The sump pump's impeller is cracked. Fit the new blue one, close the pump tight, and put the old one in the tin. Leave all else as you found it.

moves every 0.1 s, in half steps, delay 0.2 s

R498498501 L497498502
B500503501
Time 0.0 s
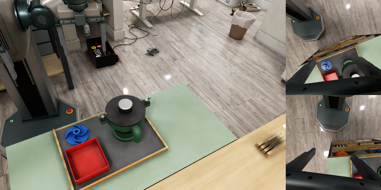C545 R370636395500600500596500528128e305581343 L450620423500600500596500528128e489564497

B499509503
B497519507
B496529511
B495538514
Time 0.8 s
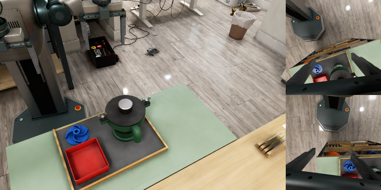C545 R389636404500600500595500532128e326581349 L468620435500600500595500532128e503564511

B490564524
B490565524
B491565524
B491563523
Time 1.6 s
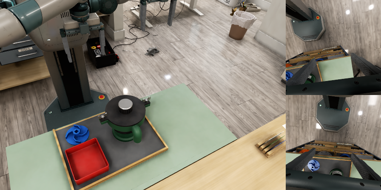C545 R447636437500600500590500544128e391581374 L520620478500600500590500544128e544564558

B496533513
B497524509
B498515505
hold
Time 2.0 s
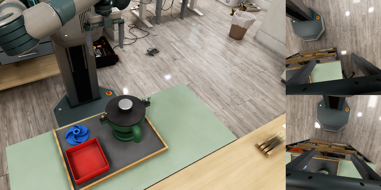C545 R467636451500600500587500549128e413581385 L538620496500600500587500549128e557563576

hold
R495498496500504500460 L495498496500496500460 B500500500
R498500478500526500460 L490502476500478500460
R502502457500554500460 L487508450500456500460
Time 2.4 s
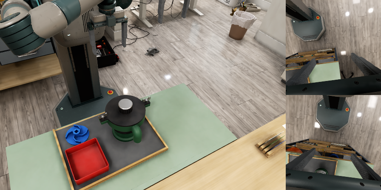C545 R469636453500600500587500549128e417582387 L540620498500600500587500550128e560563580

R502504425500586500462 L472514410500422500462
R497506397500612500500 L460518373500396500500
R497506381500626500500 L453522349500374500500
R499506380499630498500e423484476 L452524340499366498500
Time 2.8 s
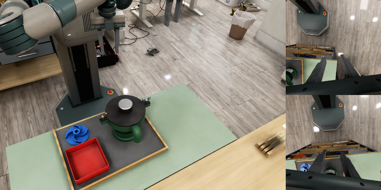C545 R470637445499600500598501519050e412581385 L538622489500600500569500572050e557554573

R501504391499624498500 L456524347497370499500
R501504400497616499500 L458522358497378499500e437430333
R501504407498608501500 L459520367496386500500e480486352
R501504407498604501500 L461520370497390499500e523534361
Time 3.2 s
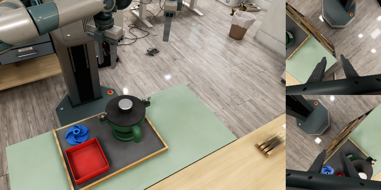C545 R469638425500600501586501448050e399579380 L530626463500600502502498600050e545531545

R501504407497602499500 L461520370497392499500e552572367
R500504409497600499500 L464520375497394499500e560592374
R500504417499594498500 L463518382497400499500e562608380
R498502422499590498500 L466516390498404501500e561624383
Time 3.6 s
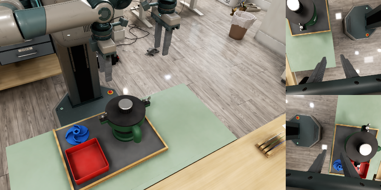C545 R470639411499600501547501412050e392577379 L525629444500600501449499586050e545532521

R498502434499576498500 L470514406498418501500e556630395
R498502445498562501500 L477514425498432501500e548630409
R500504456498550501500 L482514441497446499500e545640418
R501502462498544501500 L486510457497458499500e537632432
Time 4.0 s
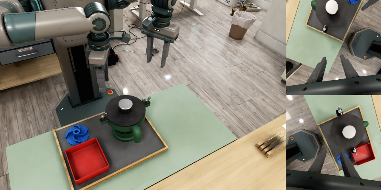C545 R470640397500600501492501400050e387577378 L518633424500600501409499542050e554550501

R499502463497544499500 L492508475497472499500e525596455
R499504463499542498500 L497502488498486501500e512554477
R498502469499536498500
R499500482500522500500
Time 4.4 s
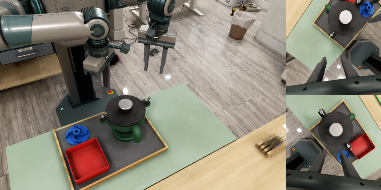C545 R470641390499600500469500405050e386576378 L517634417500600500402500522050e560570490

hold
hold
R498500501
hold
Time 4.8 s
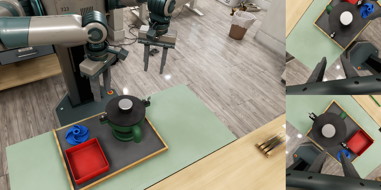C545 R470641386500600500454500411050e385576378 L517634416499600500402499520050e561573489

hold
hold
L497498502
R498496504 L496498505
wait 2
R497498502 L498496501
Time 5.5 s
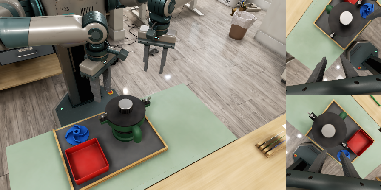C545 R470641386500600500454500411050e385576378 L516634416499600500402499520050e561573489

hold
hold
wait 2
L500498504
L505496504499498498500
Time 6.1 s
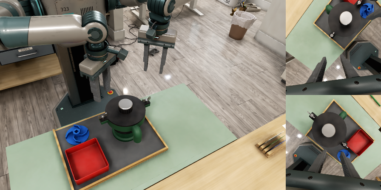C545 R470641386500600500454500411050e385576378 L516634416499600500402499520050e561573489

L509494507500498496500
L514490508500496496500
L519488512500496496500
L524484514499494494500e500480516
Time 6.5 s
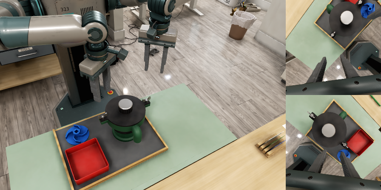C545 R470641386500600500454500411050e385576378 L517634417501600500402501519050e561572490

L528482516500494493500e500476519
L532480518499494491500e499474522
L536478521499492491500e501476525
L542476524499490491500e501474530
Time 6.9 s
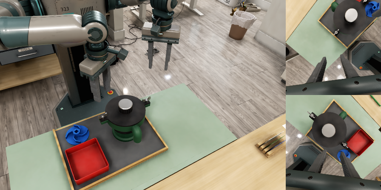C545 R470641386500600500454500411050e385576378 L521632419503600500401503516050e561569493

L546472526499490491500e500472532
L549470532498488489500e501470537
L551468535500488488500e500468539
L553466538500486488500e499466542
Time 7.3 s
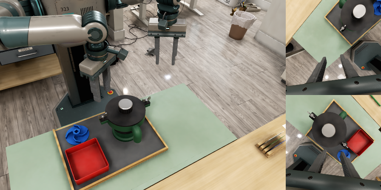C545 R470641386500600500454500411050e385576378 L528628422508600500401508511050e562565498

L555464542500486488500e498466548
L558464547498486489500e498466552
L560462551497484488500e499468557
L563460556497482488500e498468559
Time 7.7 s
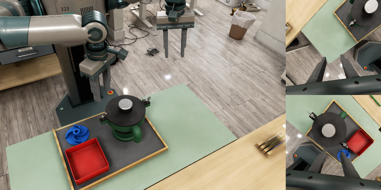C545 R470641386500600500454500411050e385576378 L537623428514599500401514504050e562559506

L563458560498482489500e495468563
L564458565498480489500e495470566
L561458568498480489500e494472569
L560460574498478489500e493474571
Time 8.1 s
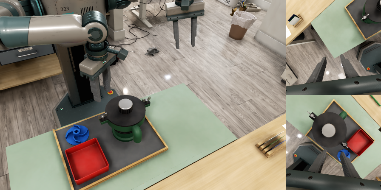C545 R470641387500600500454500411050e385576378 L549616438521598500403521493050e562553517

L559460577498478492500e492476577
L558462582496478493500e491480580
L555466586497478495500e490486582
L553468590497478495500e491490584
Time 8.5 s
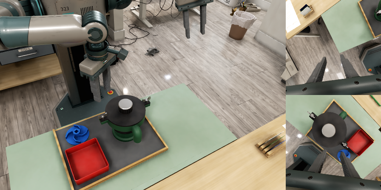C545 R470641387500600500454500411050e385576378 L560610450526597502405526481050e561549530

L549472592496476498500e491496584
L546476594496476498500e490498585
L541482594496476500500e490504585
L537486594496478500500e490510585
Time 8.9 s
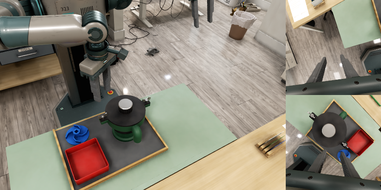C545 R470641387500600500454500411050e385576378 L569605464528596502409527468050e560547545

L534492594494478501500e490516585
L529498592495478503500e491522584
L523504591494480506500e492526581
L519510587493480509500e492532577
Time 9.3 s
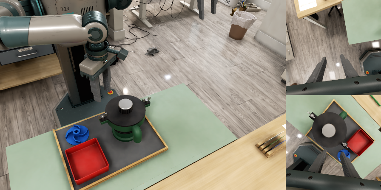C545 R470641387500600500454500411050e385576378 L576603480527596502414525455050e558549561

L514516582493482509500e493538574
L511522577493484509500e495544570
L505526571493486511500e496548565
L501532564493486511500e499552561
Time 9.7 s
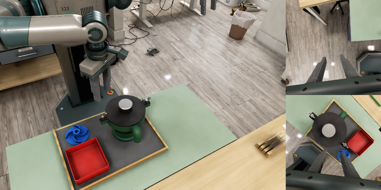C545 R470641387500600500454500411050e385577378 L579605493522597501418519446050e557555575

L497536558492488514500e502558555
L492540549494490513500e502556547
L489542541492492514500e504560542
L484544532492494514500e505562536
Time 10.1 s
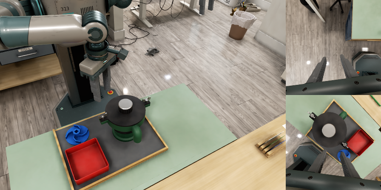C545 R470641387500600500454500411050e385576378 L580610504516599498422511439050e557564587

L482546525492496514500
L480546517493498516500
L477546509495500515500
L474544504495502515500e516564507
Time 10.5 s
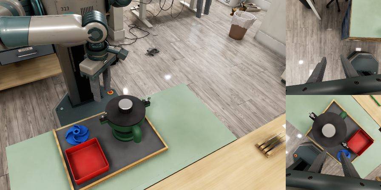C545 R470641387500600500454500411050e385577378 L578619510507600493424500435050e557575594

L470544497494506513500e519568500
L468540489494508513500e522570494
L467538483494508513500e524566486
L466534478495510512500e526562478
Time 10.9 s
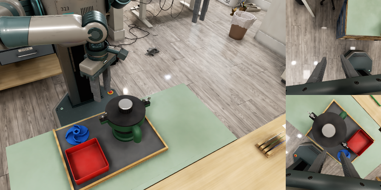C545 R470641387500600500454500411050e385577378 L575627510498599489423491437050e559586597

L464530475495510512500e527562475
L464528470496512509500e527554468
L462524467498514508500e528550465
L464520466497514506500e529542462
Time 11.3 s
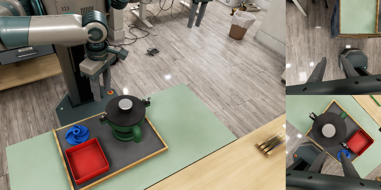C545 R470641387500600500454500411050e385576378 L569633506490599486421484441050e563596595

L463516464499514505500
L463510464498514504500
L463508464499516503500
L464504466499516503500e525524453
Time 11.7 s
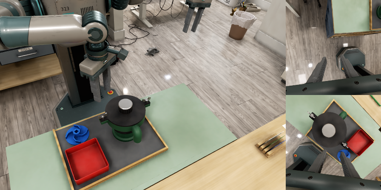C545 R470641387500600500454500411050e385577378 L564637501485598486417480448050e567603589

Re504500500 L464502466500516500500e523514452
L465500467500516500500e520508451
Re505502501 L465498467501516497500e522502450
L466494469502516496500e518498448
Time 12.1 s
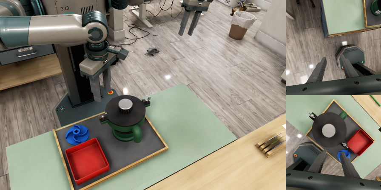C545 R470641387499600500454500411050e385576378 L558638495483598487413479456050e571607582

L469492472502516496500e517494450
L470490473502516496500e515490454
L472490477502514496500e515490454
L473490479503514494500e513488455
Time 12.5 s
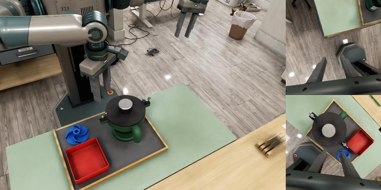C545 R470641387499600500454500411050e385576378 L553637490484598490409481464050e574607574

L475490482503512494500e511482459
L478488483502512492500e509480460
L480486486502510492500e507480465
L481488488502510492500e506478466
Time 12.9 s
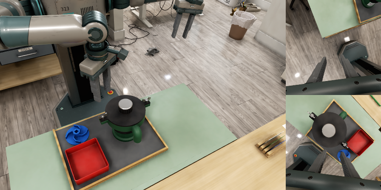C545 R470641387499600500454500411050e385576378 L549636486486599493406485471050e576605567

L482488490505508492500e507478468
L484488489505508492500e507478468
L485486490503508494500e504478472
L486488492503508494500e504480475
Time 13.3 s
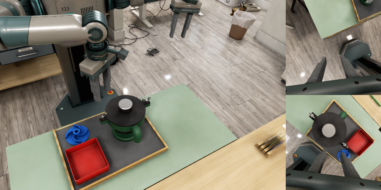C545 R470641387500600500454500411050e385576378 L546634484491599495404490476050e577601562

L488488495503508494500e502480476
L491488496503506494500e501480478
L491488496503504494500e502480483
L491490496503504494500e501478486
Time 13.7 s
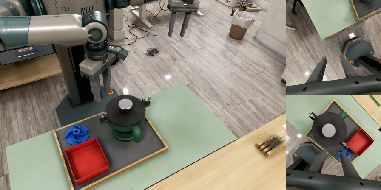C545 R470641387499600500454500411050e385576378 L545633482494600498402494480050e578598557

L492490498501504495500e501486486
L493492500501504495500e499484487
L495492499
L495494499502502496500
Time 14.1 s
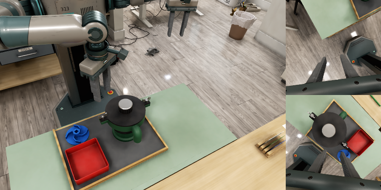C545 R470641387500600500454500411050e385576378 L544631482498600499402497482050e577594555

hold
L496496500
L497496502499500498500
hold
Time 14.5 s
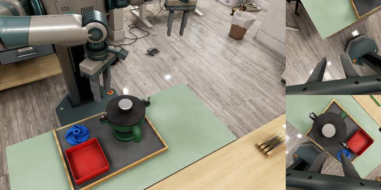C545 R470641387500600500454500411050e385576378 L543631481499600500401499483050e578593553

hold
hold
L497498499
hold
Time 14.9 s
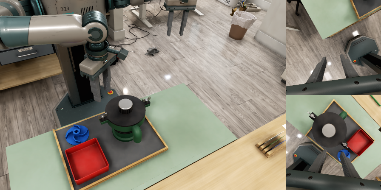C545 R470641387500600500454500411050e385576378 L543631482500600500401500483050e577593554

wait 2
R498498497500506500500 L489500477500498500500
R499498491500512500500 L478502450500494500500
R498498485499516498500 L463506410502490499500
R497498479499520498500 L452510380502486499500e501470367
R497498476499524498500 L444512357500484500500e491466347
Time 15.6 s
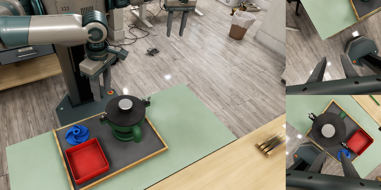C545 R470641386499600500452500412050e385576378 L542631479500600500402500482050e578592550

R498500473500528500500 L438514348500484500500e483470341
R499502470500532500500 L438514344497482499500e472474338
R500504468500536500500 L437516342497482499500
R500510468500536500500 L437516342497482499500
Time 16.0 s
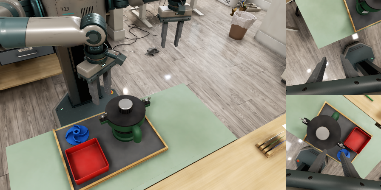C545 R470641383500600500443500418050e385576378 L535633460500600501403500475050e577586526

R498514469500536500500 L436516340497482499500
R499516475499532498500 L437518342497482499500
R499518479499530498500 L438522344497482499500
R499518487499526498500 L443536352497482499500
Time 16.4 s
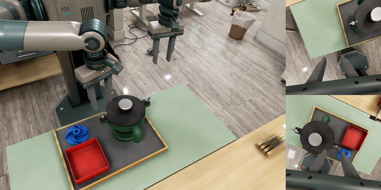C545 R470643377500600501426500433050e385577378 L524636431500600501407500464050e570583500

R499516491500522500500 L448550368497484499500
R499514494498518501500 L460552396497488499500
R498510497498514501500 L472546426497490499500
L485528458
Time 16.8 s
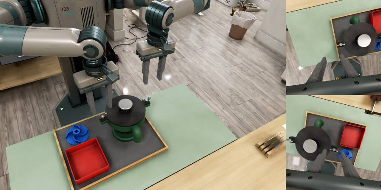C545 R470646374500600500416500446050e385578377 L514641406500600501411500455050e558585477

hold
hold
hold
L498498501
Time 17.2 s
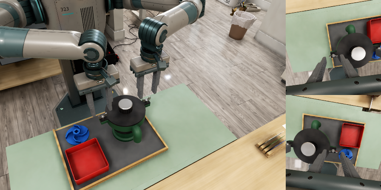C545 R470648373500600500413500451050e385578377 L511648396500600501413500451050e552588469

hold
R501506502 L498504501
R501516502 L499514503
R501528502 L501526502
R501536502 L501536502500498500500e501514497
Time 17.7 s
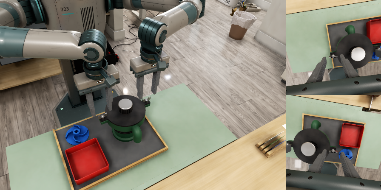C545 R470648373500600500413500451050e385579377 L511648396500600500413500451050e553588469

R501536502 L500536500e501514497
R498530501 L499530503e500514496
R498520501 L499520503
hold
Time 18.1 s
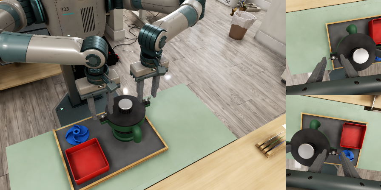C545 R470653373500600500413500451050e386582376 L511652396500600500413500451050e553590469

R499504503500498500476 L499504503500500500476
hold
L498498501
hold
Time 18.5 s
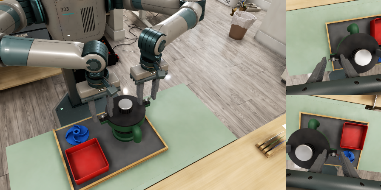C545 R470656373500600500413500451047e386583376 L511656396500600500413500450050e553592469

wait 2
R499498503502454499500 L498498501500454500500
R499498503502406499500 L498498501500408500500
R499498503502370499500e501522495 L498498501500370500500
R499498503502358499500 L498498501500358500500
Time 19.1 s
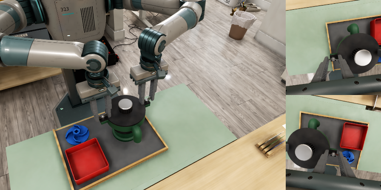C545 R470656373500600500416499447035e386583376 L511656396500600501416500446035e553592469

R499498503502356499500 L498498501500354500500
R499498503502354499500 L498498501500354500500
R499498503502354499500e502520496 L498498501500354500500
R499498503502362499500 L498498501500362500500
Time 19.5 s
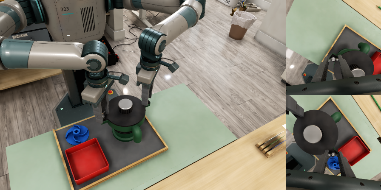C545 R470656373500600500476500403035e385586375 L511656396499600500477500403035e553589470

R499498503502400499500 L498498501500400500500
hold
L498498501500480500500
hold
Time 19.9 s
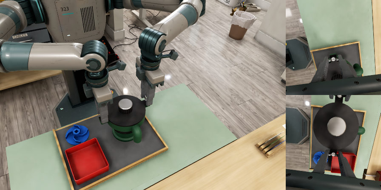C545 R470656373500600499545499411035e385589374 L511656396499600500545500411035e553587470

hold
hold
R499498503501500502510 L498498501500500500510
R499498503501500502509 L498498501500500500509
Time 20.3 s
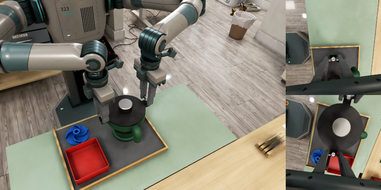C545 R470656373500600500558500419035e385589374 L511656396499600500559500419035e553587470

hold
R498498501
R498498501500524500500 L499498503500526500500
R498498501500570500500 L499498503500572500500
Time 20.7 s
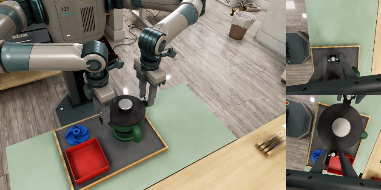C545 R470656373500600500558500419044e385589374 L511656396499600500559500419044e553587470

R498498501500612500500 L499498503500614500500
R498498501500638500500 L499498503500638500500
R499500503500646500500e503482505 L499498503499646498500e499514494
R499498503499648498500 L499498503499648498500
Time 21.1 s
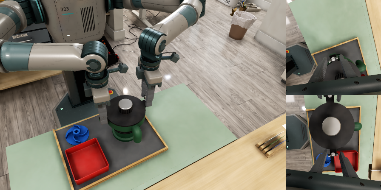C545 R470656373500600500521500402044e385589375 L511656396499600500521500402044e553588470

R499498503497650499500 L499498503500648500500
R499496503498650501500 L498498501500648500500
R498498501500650500500 L500498500500650500500
R498498501500648500500e506480506 L500500500500650500500
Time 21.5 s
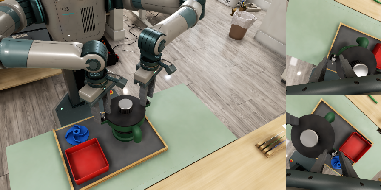C545 R470656373500600500449500414044e385585375 L511656396500600500449500414044e553590470

R498498501500648500500 L499498503500650500500
R499498503500648500500 L498498504500648500500
R498498501500650500500 L499498503498648501500
R499498503500650500500e508474509 L499498503500648500500
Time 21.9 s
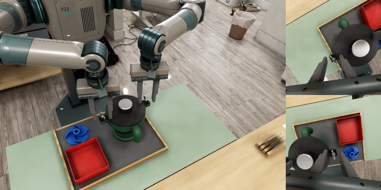C545 R470656373500600500400500492044e385581376 L511656396500600501400500493044e553593469

R498498501500646500500 L498498501500646500500
R499496503500610500500 L498498501500612500500
R499498503500564500482 L498498501500566500482
hold
